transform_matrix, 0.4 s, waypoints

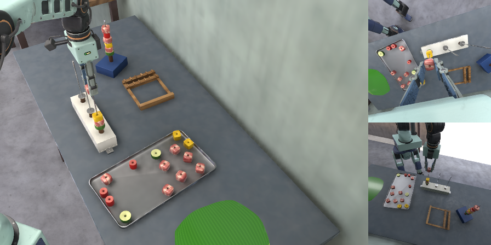R 551 7 265, -1 0 -100, 64 77 -1, 28. Base. Camera -187 -550 1042, 65 22 -73, 33 -95 1
matrix: -0.766 0.643 -0.010 0.551 0.643 0.766 0.001 0.007 0.008 -0.006 -1.000 0.265; gripper: 0.028
base: 0.000 0.000 0.000

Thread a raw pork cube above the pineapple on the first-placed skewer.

matrix: -0.765 0.644 -0.009 0.551 0.644 0.765 0.001 0.006 0.007 -0.005 -1.000 0.211; gripper: 0.024
